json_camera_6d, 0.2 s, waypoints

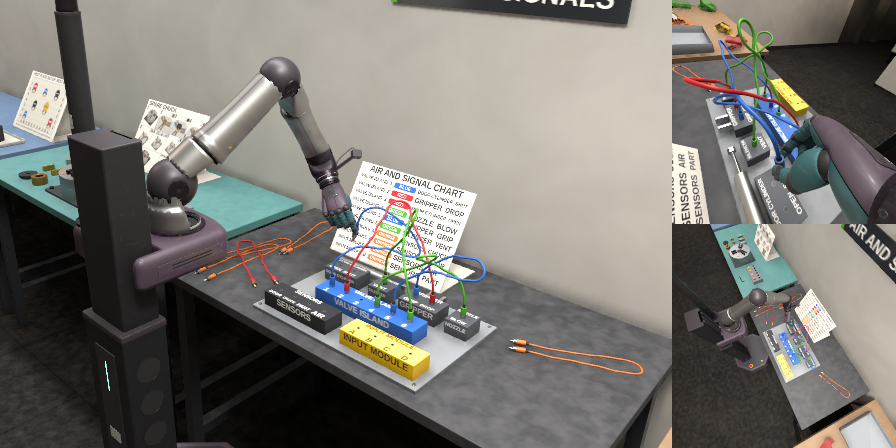R 52 14 1822, 44 83 35, -3 40 -92, 2, tips 15 34 124, 16 58 125, 7 45 63, -10 42 56, -22 42 51. Base. Camera 1726, 2 -92 -40
{"arm": {"position": [0.052, 0.014, 1.822], "rotation": [0.897, -0.395, -0.199, -0.027, 0.401, -0.916], "gripper": 0.002, "thumb": [0.015, 0.034, 0.124], "index": [0.016, 0.058, 0.125], "middle": [0.007, 0.045, 0.063], "ring": [-0.010, 0.042, 0.056], "little": [-0.022, 0.042, 0.051]}, "base": [0.000, 0.000, 0.000]}

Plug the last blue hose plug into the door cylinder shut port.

{"arm": {"position": [0.051, 0.026, 1.827], "rotation": [0.790, -0.553, -0.266, -0.026, 0.402, -0.915], "gripper": 0.000, "thumb": [0.018, 0.057, 0.115], "index": [0.020, 0.035, 0.115], "middle": [0.007, 0.045, 0.063], "ring": [-0.011, 0.042, 0.057], "little": [-0.022, 0.042, 0.051]}, "base": [0.000, 0.000, 0.000]}
